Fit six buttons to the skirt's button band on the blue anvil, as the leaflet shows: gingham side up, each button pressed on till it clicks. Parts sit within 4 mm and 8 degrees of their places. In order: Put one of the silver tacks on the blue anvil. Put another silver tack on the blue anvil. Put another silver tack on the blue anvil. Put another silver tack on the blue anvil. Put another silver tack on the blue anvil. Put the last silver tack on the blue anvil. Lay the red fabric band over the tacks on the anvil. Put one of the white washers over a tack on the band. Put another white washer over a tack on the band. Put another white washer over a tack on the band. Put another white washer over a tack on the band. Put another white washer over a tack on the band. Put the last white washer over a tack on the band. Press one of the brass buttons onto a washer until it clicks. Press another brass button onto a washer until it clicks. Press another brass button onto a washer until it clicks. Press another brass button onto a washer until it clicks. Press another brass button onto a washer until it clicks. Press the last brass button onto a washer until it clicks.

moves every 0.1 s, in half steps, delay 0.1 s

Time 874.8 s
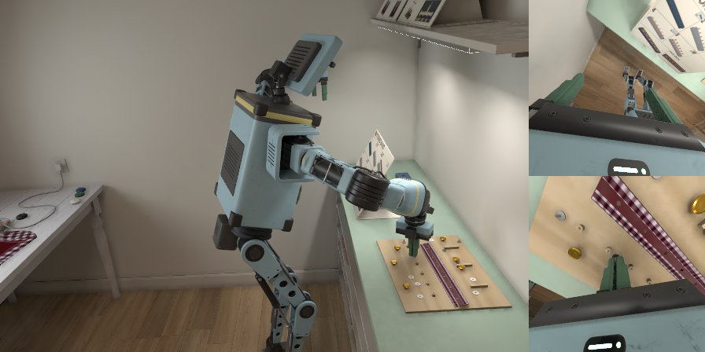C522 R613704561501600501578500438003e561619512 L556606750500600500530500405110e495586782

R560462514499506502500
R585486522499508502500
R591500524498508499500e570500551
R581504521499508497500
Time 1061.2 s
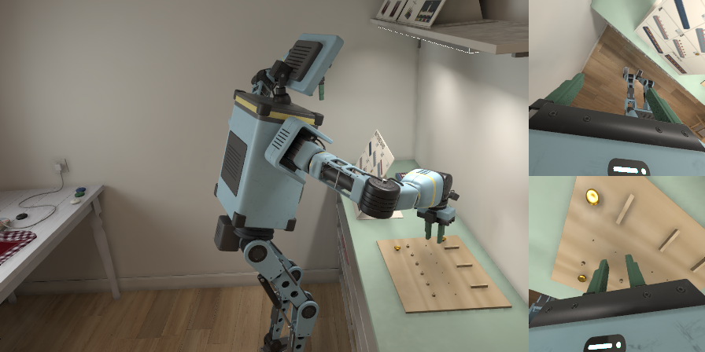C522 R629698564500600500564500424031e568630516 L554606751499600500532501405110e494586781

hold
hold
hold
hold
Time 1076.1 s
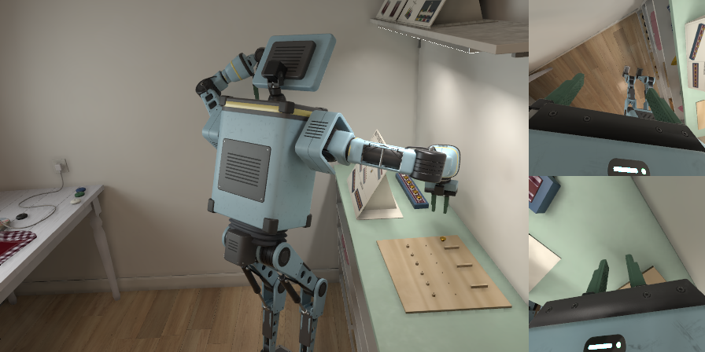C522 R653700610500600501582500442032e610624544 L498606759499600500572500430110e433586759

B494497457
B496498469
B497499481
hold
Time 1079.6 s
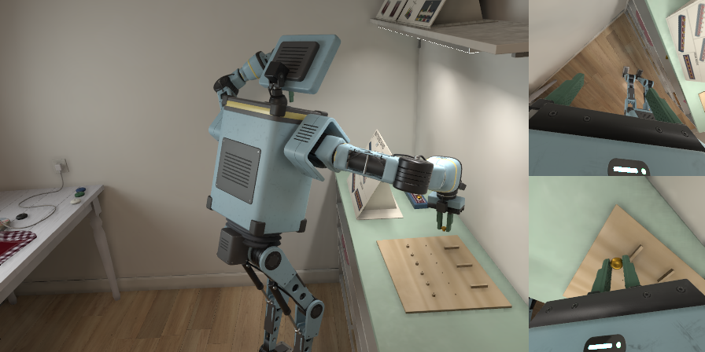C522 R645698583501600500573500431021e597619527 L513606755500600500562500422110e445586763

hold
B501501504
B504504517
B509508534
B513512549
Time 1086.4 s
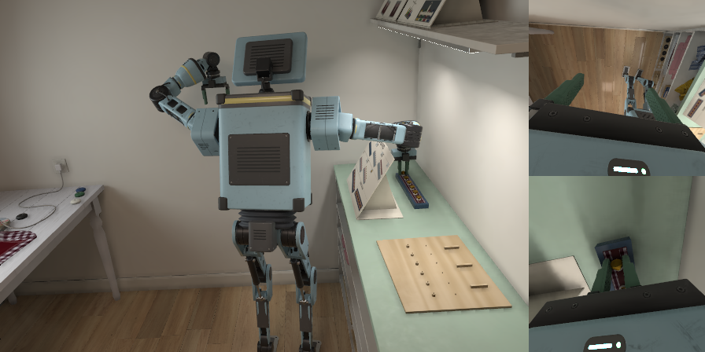C522 R654708737500600503600500494021e636634663 L429606774500600500597500478110e372586738

hold
hold
R499534488
R501540487
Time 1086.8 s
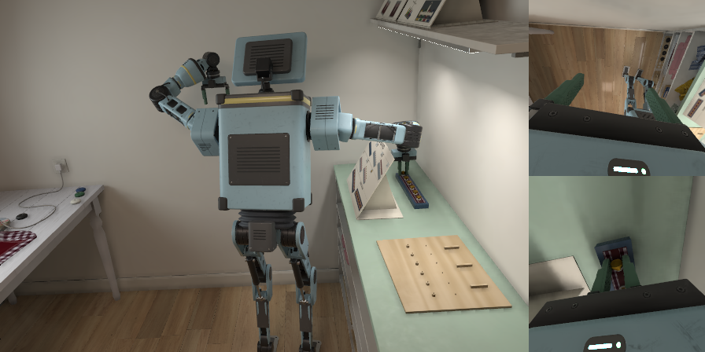C522 R654709737500600502600500494021e636634663 L429606774500600500597500478110e372586738

hold
hold
hold
hold
R501514485
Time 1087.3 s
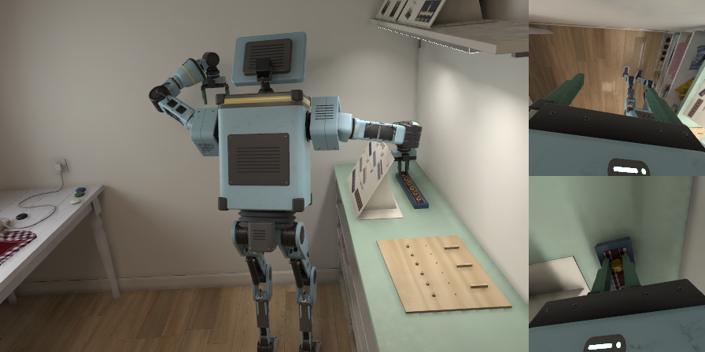C522 R654709737500600502600500494021e636635663 L429606774500600500597500478110e372586738

R499492488494500501510
R499486488
hold
hold
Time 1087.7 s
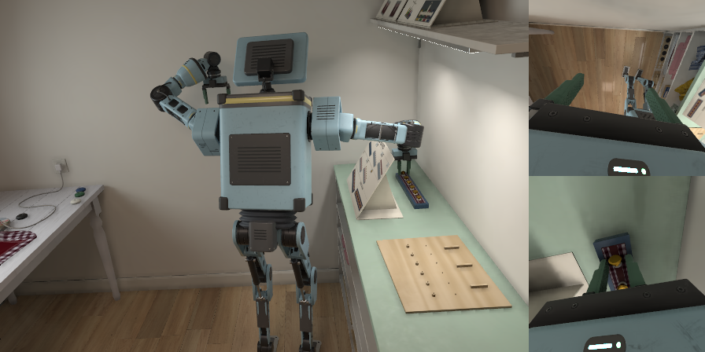C522 R654707735500600500600500494031e637633662 L430606774500600500597500478110e373586738

hold
hold
hold
R500500500
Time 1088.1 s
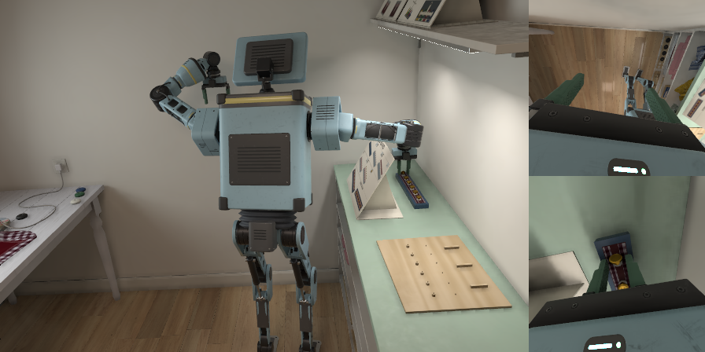C522 R654707736500600500600500494031e637633662 L430606774500600500597500478110e372586738

hold
hold
R501502506
R501502512
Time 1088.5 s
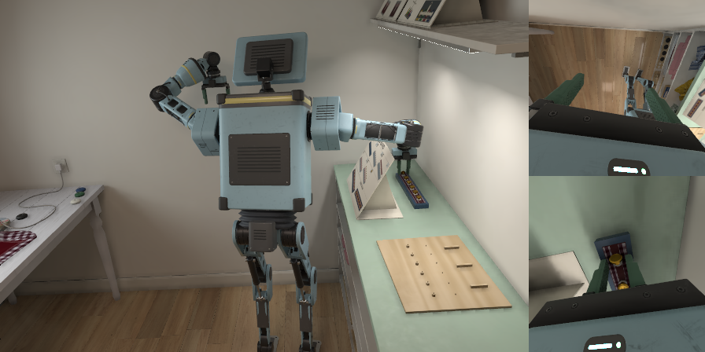C522 R654707736500600500600500494031e636633663 L430606774500600500597500478110e372586738

R501502514
R501502512
hold
hold
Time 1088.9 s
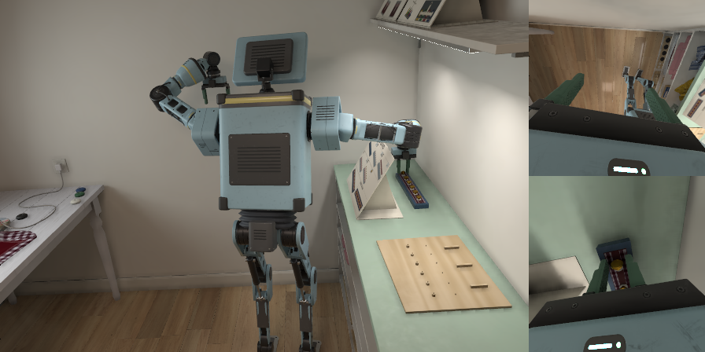C522 R654707739500600500600500494031e636635665 L430606774500600500597500478110e372586738

R500502500500500500469
hold
hold
hold
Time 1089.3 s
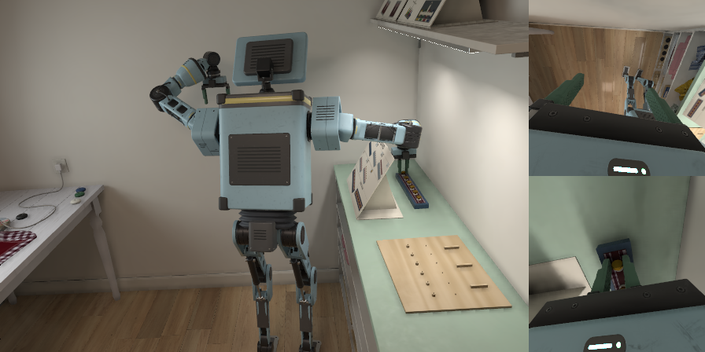C522 R654707739500600500600500494021e636635665 L430606774500600500597500478110e372586738

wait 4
R500502498
hold
hold
hold
R500498502
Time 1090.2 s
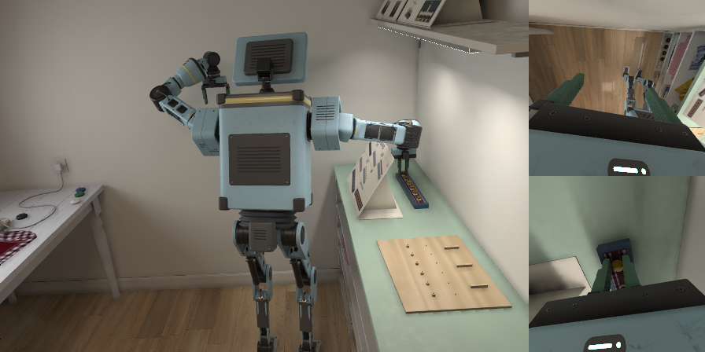C522 R654707739500600500600500494021e636635665 L430606774500600500597500478110e372586738

R501492504
R501482504
R501474504
R500472502
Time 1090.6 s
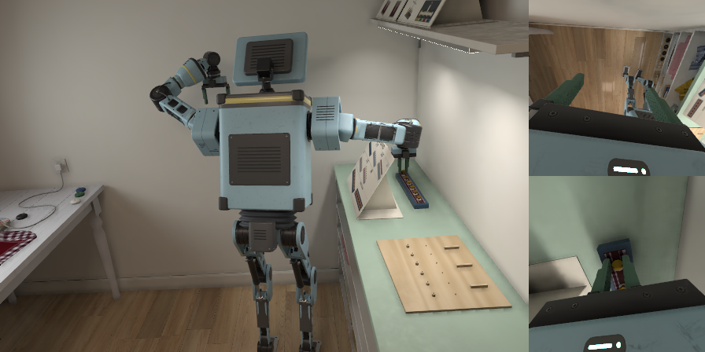C522 R654703739500600500600500494021e636634665 L430606774500600500597500478110e372586738

R500476500
R500486500
hold
hold
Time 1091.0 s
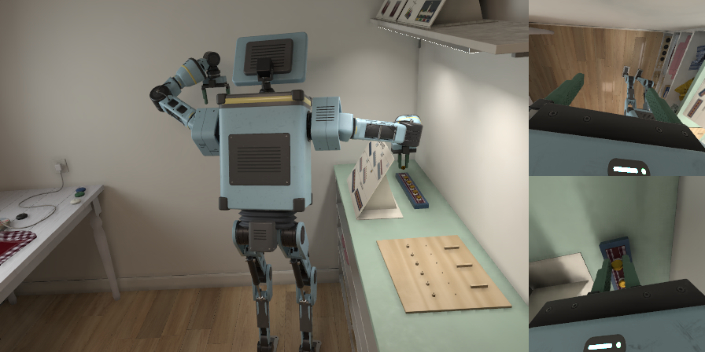C522 R654700739500600500600500494021e636633665 L430606774500600500597500478110e372586738

hold
R483500488
R467498473
R454496461
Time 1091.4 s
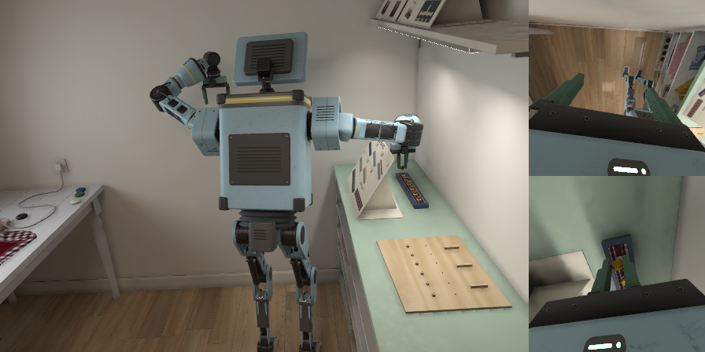C522 R649700736500600500600500494021e637631662 L430606774500600500597500478110e372586738

R447494457
R454496463
R467498473
R482500486
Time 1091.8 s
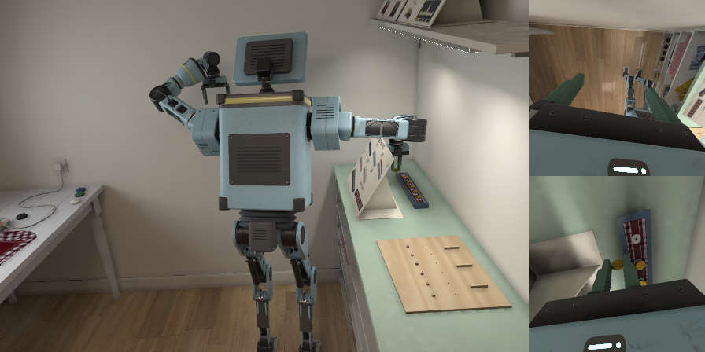C522 R641699729500600500600500494021e638625654 L430606774500600500597500478110e372586738

R495500495
hold
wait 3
R500498502
hold
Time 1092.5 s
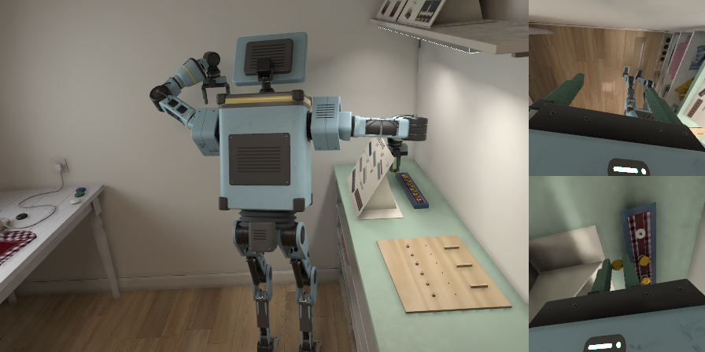C522 R640699728500600500600500494021e638624653 L430606774500600500597500478110e372586738

hold
hold
B500500497
B499499488
B497498476
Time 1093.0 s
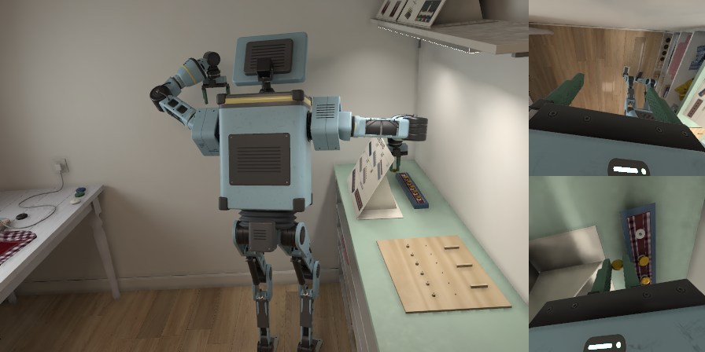C522 R641698727500600500600500493021e638625651 L431606775500600500597500477110e374586740

B496498464
B495497453
B494496443
B493496436
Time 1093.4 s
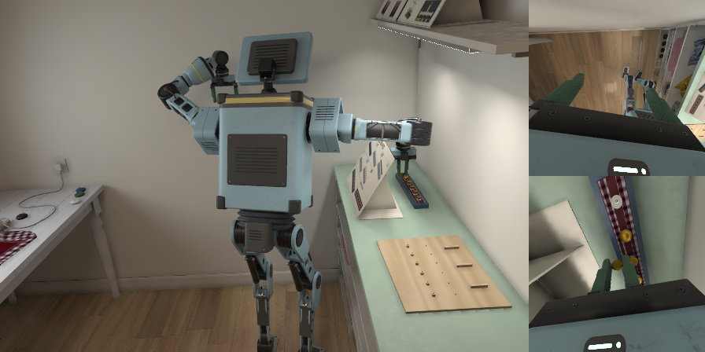C522 R648698707500600500598500481021e636624629 L445606779500600500594500465110e386586753

B492495430
B492495426
B492495424
B492496425
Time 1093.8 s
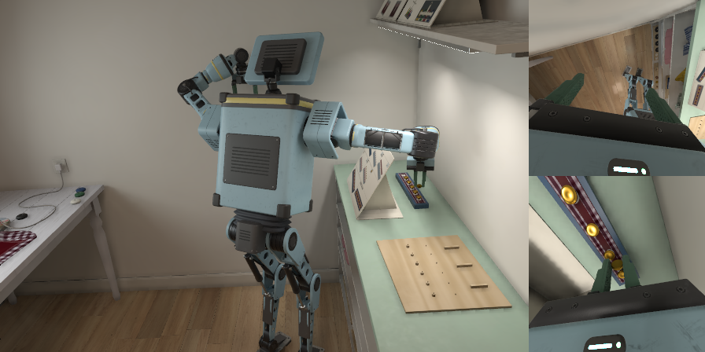C522 R655698667500600500592500460021e625624593 L473606782499600500584500446110e410586770

B492496428
B493496432
B494496439
B495496449
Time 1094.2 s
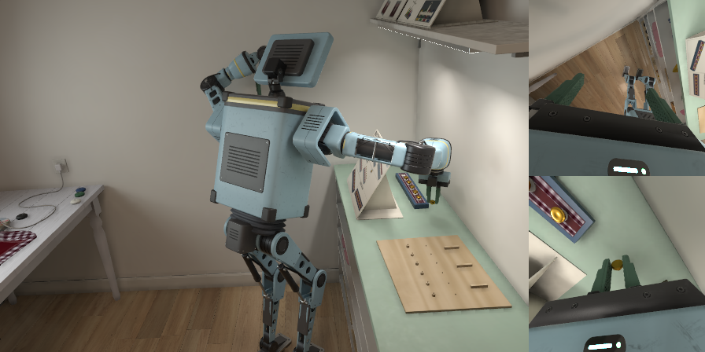C522 R653698628500600500581500441021e609624563 L500606780499600500570500429110e435586781

B496497459
B497498470
B498499482
hold
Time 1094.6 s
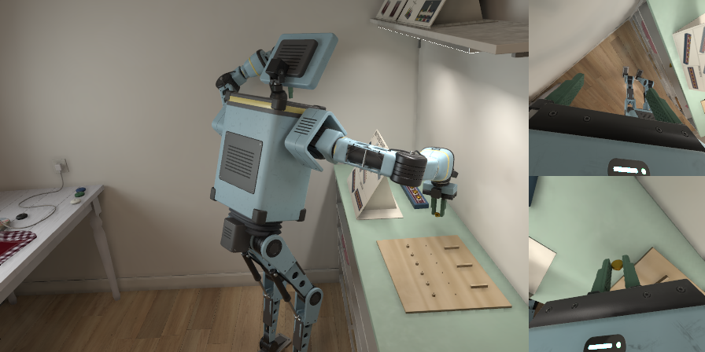C522 R649698608500600501574500433021e599624551 L514606776499600500562501421110e447586784

hold
R501502506506496499500 B500500500
R500504513514492498500
R500504520520488497500
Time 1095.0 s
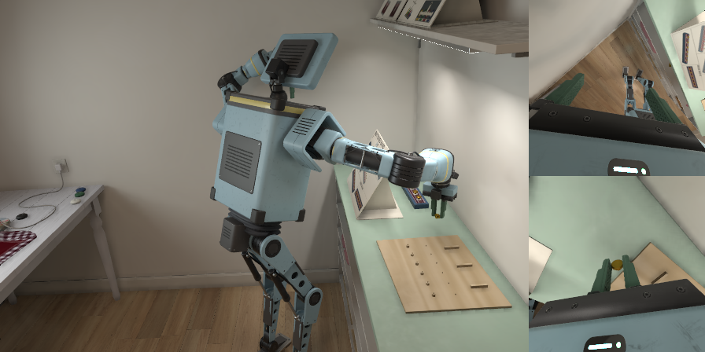C522 R649699608500600503575502434021e599624550 L515606776500600500561500421110e448586785

R502506524525486497500
R501508528528484496500
R500508530530482493500
R500508530532482492500
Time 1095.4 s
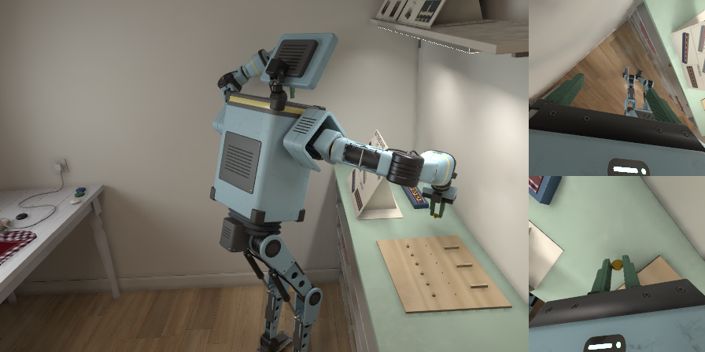C522 R649700614502597522582512444021e597622548 L515606776500600500561500421110e448586785

R500506530532482492500
R501506528530482490500
R501506528530484490500
R500506530531484489500
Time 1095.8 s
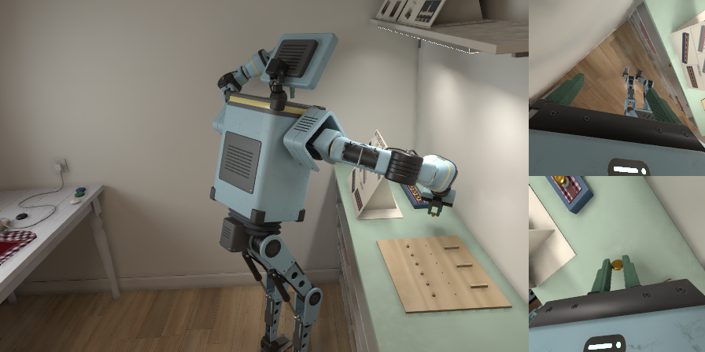C522 R649702620503589545590517460021e596621547 L515606776500600500561500421110e448586785

R501504531531484486500
R502504530531486486500
R501504528528486486500
R501504528529486485500
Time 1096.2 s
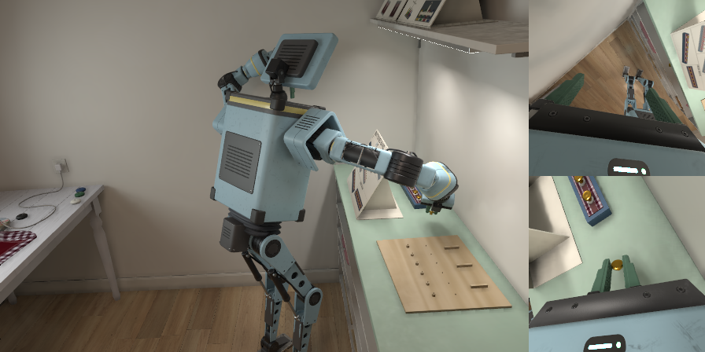C522 R649703627505576565595515474021e596623547 L515606776500600500561500421110e448586785

R501504528531486483500
R501504528531488483500
R502502527529488482500
R502502524526490482500
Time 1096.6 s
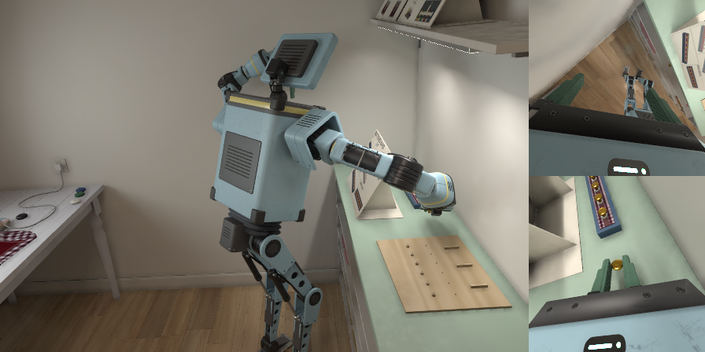C522 R649704633506559580599508486021e596629548 L515606776500600500561500421110e448586785

R500506520521494486500
R499518512515496491500
R500528507
R500528503
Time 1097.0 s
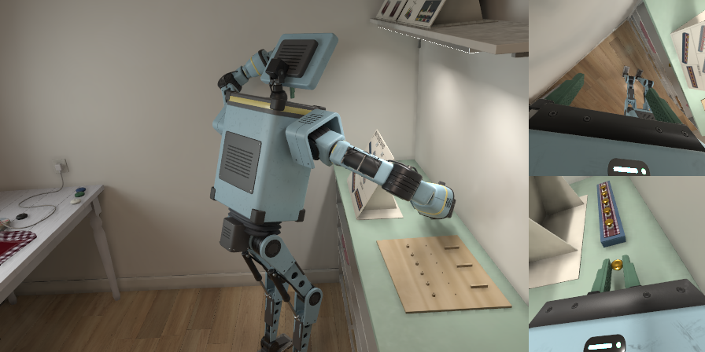C522 R649707637507547588600500491021e596636550 L515606776500600500561500421110e448586785

R500520500
R500512500
hold
hold
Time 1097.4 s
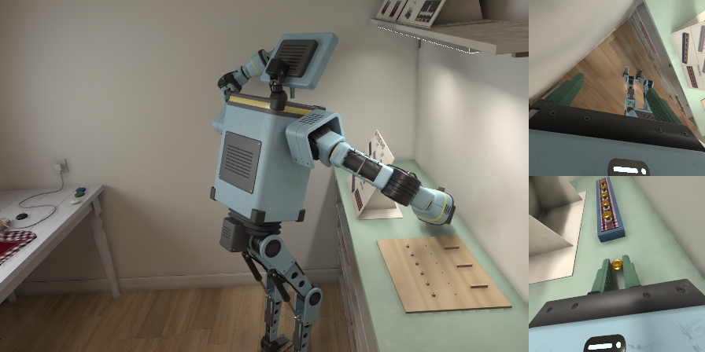C522 R649710637507547588600500491021e595639551 L515606776500600500561500421110e448586785

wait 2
R498502499
R498504499
R500504500
R500504500
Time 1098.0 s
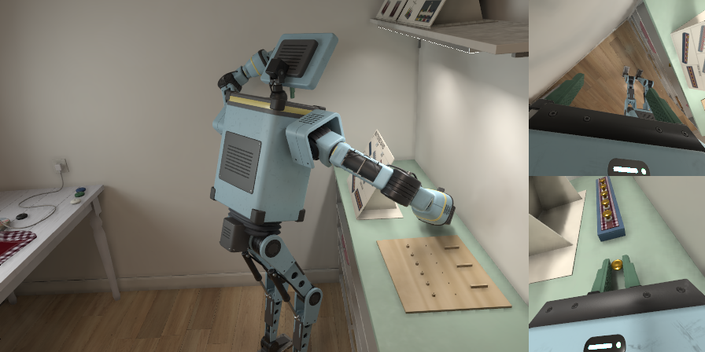C522 R649711637507547588600500491021e595639551 L515606776500600500561500421110e448586784

hold
R500504500
R500504500
R500500500
